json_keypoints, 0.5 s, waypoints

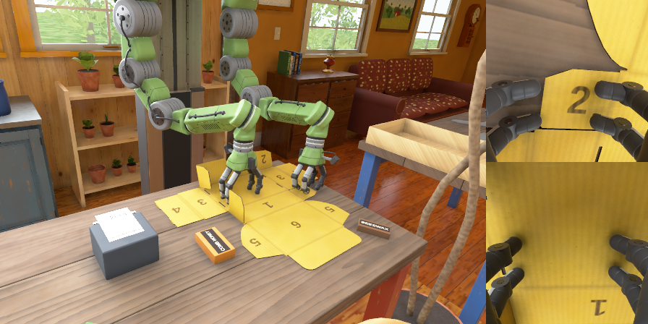R 472 -46 17, 1 1 -100, -3 100 1, 88, tips 19 -53 147, 18 51 147, -18 54 147, -18 -57 147. L 556 173 5, 14 -16 -98, 16 -97 18, 48, tips 18 32 130, 18 -32 131, -18 -33 130, -18 31 130. Base. Camera 1185 -612 538, -71 57 -41, 60 80 7
{"right": {"points": [470.7, -47.7, 137.4, 473.5, -100.6, 16.8, 470.6, 7.6, 17.9], "thumb": [18.8, -53.0, 146.8], "index": [18.4, 51.3, 147.0], "middle": [-18.4, 54.0, 146.6], "ring": [-18.4, -56.7, 146.6]}, "left": {"points": [539.1, 192.6, 122.0, 561.7, 140.3, 11.0, 550.7, 205.9, -1.4], "thumb": [18.5, 31.9, 130.4], "index": [18.4, -31.7, 130.5], "middle": [-18.4, -32.7, 129.6], "ring": [-18.4, 31.3, 130.4]}, "base": [0.0, 0.0, 0.000]}

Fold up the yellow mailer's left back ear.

{"right": {"points": [469.1, -47.0, 118.6, 471.2, -109.2, -1.5, 467.3, 15.6, -1.3], "thumb": [18.5, -54.0, 146.8], "index": [18.4, 66.3, 146.1], "middle": [-18.4, 54.5, 146.9], "ring": [-18.4, -48.2, 148.6]}, "left": {"points": [568.8, 195.0, 120.7, 577.7, 137.4, 10.4, 550.8, 198.7, -2.6], "thumb": [18.5, 32.3, 131.1], "index": [18.4, -32.2, 131.1], "middle": [-18.4, -29.7, 131.3], "ring": [-18.4, 32.2, 131.2]}, "base": [-0.1, 0.0, 0.000]}
